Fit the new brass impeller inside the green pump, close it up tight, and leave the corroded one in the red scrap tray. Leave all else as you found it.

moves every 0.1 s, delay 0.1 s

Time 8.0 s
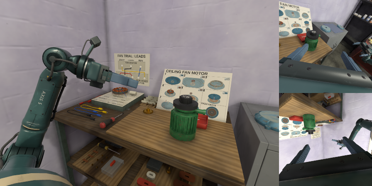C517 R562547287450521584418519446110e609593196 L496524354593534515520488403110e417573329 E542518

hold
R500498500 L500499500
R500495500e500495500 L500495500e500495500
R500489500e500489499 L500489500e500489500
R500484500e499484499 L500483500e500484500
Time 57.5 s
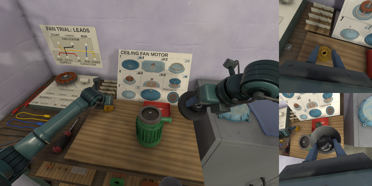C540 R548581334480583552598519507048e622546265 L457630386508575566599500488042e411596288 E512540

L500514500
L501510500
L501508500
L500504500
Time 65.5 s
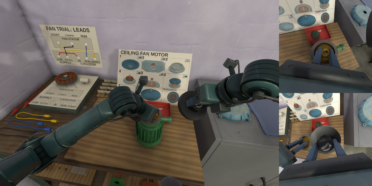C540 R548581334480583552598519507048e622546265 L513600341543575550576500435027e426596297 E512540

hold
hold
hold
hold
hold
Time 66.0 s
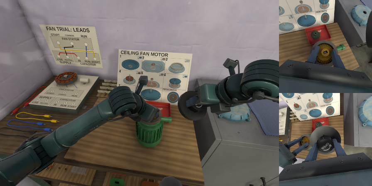C540 R548581334480583552598519507048e622546265 L512600341543575550576500435042e426596297 E512540

hold
hold
L500501500
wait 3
L500496500
L499490500
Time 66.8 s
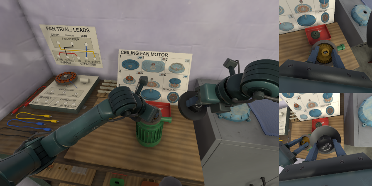C540 R548581334480583552598519507048e622546265 L512600341543575550576500435042e426596297 E512540

L495484500500499500500
R499500500 L488481501500498500500
R496500501499498499500 L477480503500496500500
R491501502497496497500 L466482505499494500513
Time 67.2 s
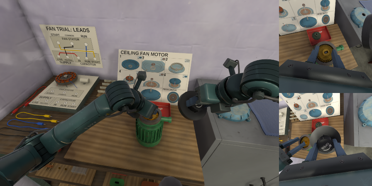C540 R548581334480583552598519508048e622546266 L509594342542575551577500437042e424593299 E512540

R484502503494492495500 L455486506499492500500e472495492
R477503504491489493500 L447491507500491500527
R470503504488486491500 L444493507500490500500
R466504505487483490500 L444493507499490500523
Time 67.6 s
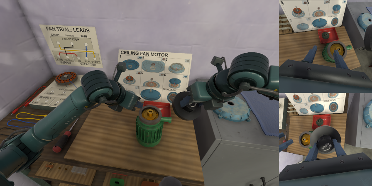C540 R541582335481589541597513518048e613544277 L490589344535576555584500446064e410591294 E512540

R465504505487482489500 L444493507499490501500
R465504505487482489500 L444493507500490501519
R466503505487483489500 L450494506500491500500
R467503506487484489500 L457495505500492500519e475490479
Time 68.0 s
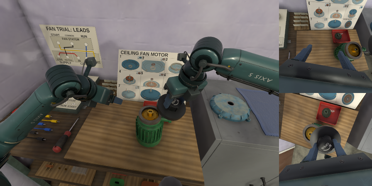C540 R526584337488598518591503541048e595540291 L467586347527576559591500459096e395585286 E512540

R470505506489486491500 L469496504500494500500
R474507505491489493500 L480498503499496501500
R480509504494493496500 L490499502
R486509503497496498500
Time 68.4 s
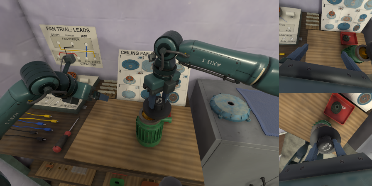C540 R514586339499600502582500557048e577539298 L455584349522577560594500465110e390582281 E512540

R491508502499498499500
R495505501
R498503501
hold
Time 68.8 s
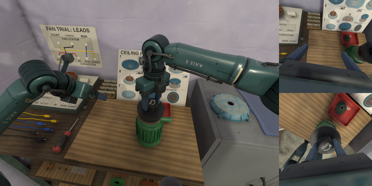C540 R511589340500600500581500559048e574540299 L455584349522577560594500466110e390582281 E512540

R500500500
hold
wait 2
R500502500
R500506500
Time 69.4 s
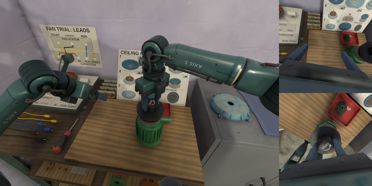C540 R511590340500600500581500559048e574540299 L455584349522577560594500466110e390582281 E512540

R500509500
R501509500
R500509500
R500509500
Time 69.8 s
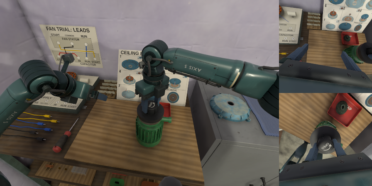C540 R511594340500600500581500559048e574542299 L455584349522577560594500466110e390582281 E512540

R500507500
R500504500
R500503500
R500503500500502500500 L500500500
R500503500500512500500
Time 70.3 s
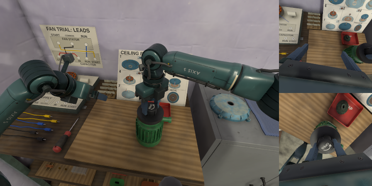C540 R511595340500600500581500559048e574543299 L455584349522577560594500466110e390582281 E512540

R500503500500526500500
R500503500500542500500
R500503500500552500500
R500503500500557500500
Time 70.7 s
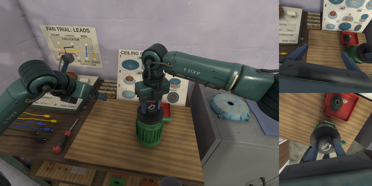C540 R511595340500600500598500520048e574543299 L455584349522577560594500465110e390582281 E512540

R500503500499559500500
R500503500499559500500
R500503500499559500500
R500503500499559500500
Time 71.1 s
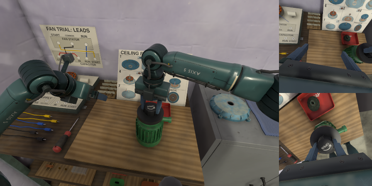C540 R511595340500600500581500442048e574544299 L455584349522577560594500466110e390582282 E512540

R501503500499559500500
R501503500499559500500
R501503500499559500500
R501503500499560500500
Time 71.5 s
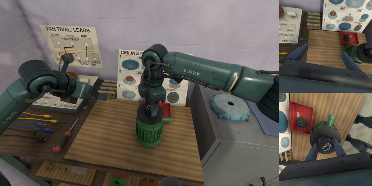C540 R511595341500600501512501401048e574544299 L455584349522577560594500466110e390582281 E512540

R501503500499560500500e499507500
R501503500499559500500
R501503500499558500500
R500503499499559500500
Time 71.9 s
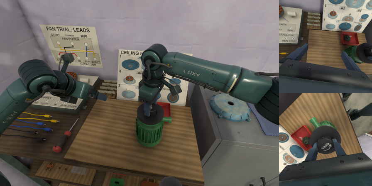C540 R511595341500600501435501424048e574545299 L455584349522577560594500465110e390582282 E512540

R500503499499559500500
R500503499499559501500
R500503499499559501500
R500503499499559501500
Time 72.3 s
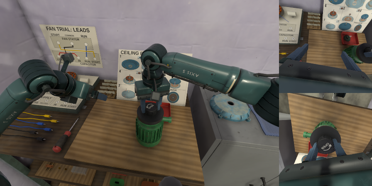C540 R511595341501600501400501497048e573546299 L455584349522577560594500466110e390582282 E512540

R500503499499559501500
R500503499499559501500
R500503499499559501500
R500503499499559501500
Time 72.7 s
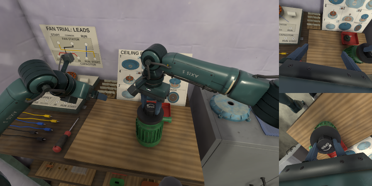C540 R511595341501600500430500572048e573548299 L455584349522577560594500466110e390582282 E512540

R500503499500557501500
R500503499500549500500
R500503500500537500500
R500503500500521500500
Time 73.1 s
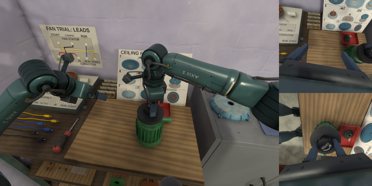C540 R511595340500600500496500600048e573549299 L455584349522577560594500465110e390582282 E512540

hold
hold
R500503500500501500500
hold
hold
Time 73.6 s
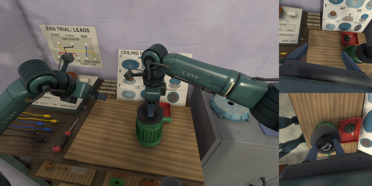C540 R511595341500600500509500600048e573549299 L455584349522577560594500466110e390582282 E512540

R500503500500500500518
hold
hold
hold
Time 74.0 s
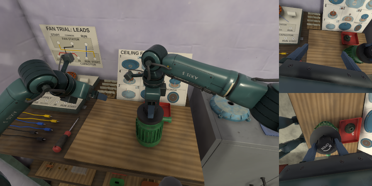C540 R511596340500600500509500600066e573549299 L455584349522577560594500466110e390582281 E512540

R500500499500497500500
R500500500500482500500
R500500500500464500500
R500499500500451501500
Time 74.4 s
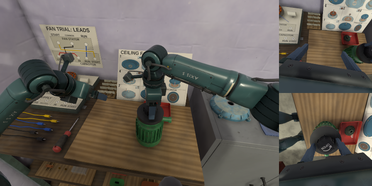C540 R511596340500600500483500599066e573549299 L455584349522577560594500466110e390582281 E512540

R500499500500445501500
R500500500500442500500
R500500500500442500500
R500500500500442500500
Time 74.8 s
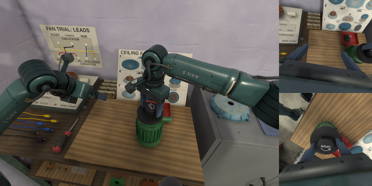C540 R511596340500600500417500556066e573547299 L455584349522577560594500466110e390582281 E512540

R500499501501442501500
R500499500501441501500
R500500500500442501500
R500500500500442500500
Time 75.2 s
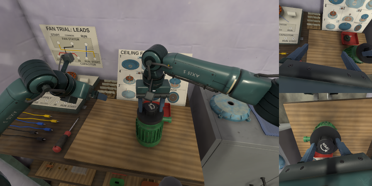C540 R511596340500600500403500477066e574546299 L455584349522577560594500466110e390582282 E512540

R500500500500442500500
R500499500500442500500
R500499500500442500500
R500500500501442501500
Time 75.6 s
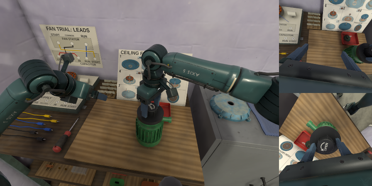C540 R511595340500600500451500413066e573545299 L455584349522577560594500466110e390582281 E512540

R500500500500442501500
R500500500500442500500
R500500500500442500500
R500500500500442501500
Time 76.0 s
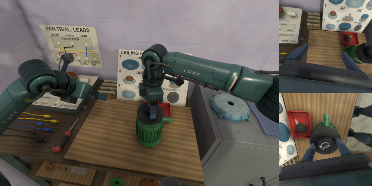C540 R511596340500600500531500405066e574544299 L455584349522577560594500466110e390582281 E512540

R501499500500442501500
R500499501500442500500
R500500500501442500500
R500500500501442500500
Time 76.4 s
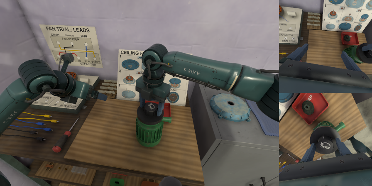C540 R511595340500600500591500459066e574543299 L455584349522577560594500466110e390582281 E512540

R501500500500442500500
R500500500500446500500
R499500500500453500500
R500500500500471500500
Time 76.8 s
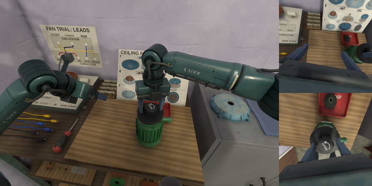C540 R511595340500600500594500533066e574543299 L455584349522577560594500466110e390582281 E512540

R500500500500489500500
hold
R500500500500500500460
R500500500500500500460
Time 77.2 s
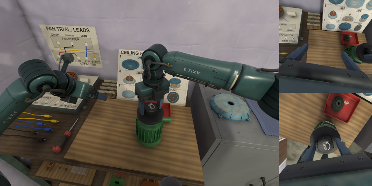C540 R511595340500600500590500543063e574542299 L455584349522577560594500466110e390582281 E512540

R500500500500500500460
R500500500500500500460
R501500500500500500490
R501500500500500500490
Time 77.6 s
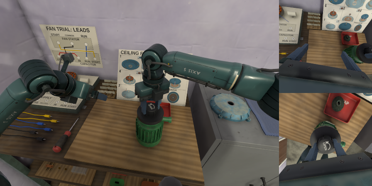C540 R511595340500600500590500543048e574542299 L455584349522577560594500466110e390582281 E512540

R501500500500503500490
R501500500500519500500
R501501500500537500500
R501501500500550500500
R501502500499556500500
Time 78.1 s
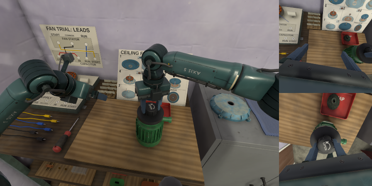C540 R511595340500600500599500510048e574543299 L455584349522577560594500466110e390582281 E512540

R501502500499558500500e499507500
R501502500499559500500
R501502500499559500500
R501502500499558500500
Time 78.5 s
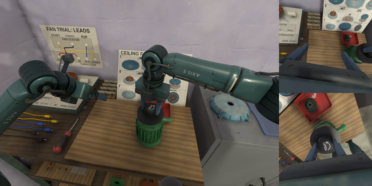C540 R511596340500600500575500434048e574545299 L455585349522577560594500466110e390582281 E512540

R501502500499559499500
R501502500499559499500
R501502500499558500500
R501502500499558500500
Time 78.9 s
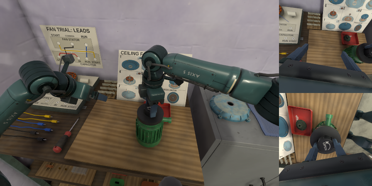C540 R511596341500600501502501400048e574546299 L455585349522577560594500466110e390582281 E512540

R501502500499558500500
R501502500499559500500
R501502500498559500500
R501502500498559500500
